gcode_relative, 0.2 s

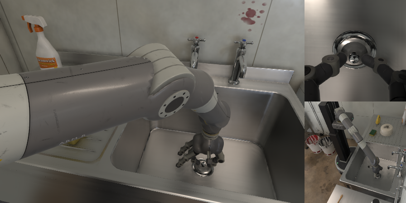R 637 -396 33, 7 0 -100, 0 100 0, 25, tips 0 -27 175, 30 100 174, 0 21 177, -30 100 175. Camera 66 -318 734, 79 19 -58, 22 -97 -1

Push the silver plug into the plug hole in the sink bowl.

G91 G1 X0.0 Y-0.2 Z6.7 A0.0 B0.0 C0.0 S39.7
M100 (thumb) 0.0 -0.9 -0.9
M100 (index) 0.0 4.9 -3.4
M100 (middle) 0.0 2.5 0.2
M100 (ring) 0.0 4.9 -3.4
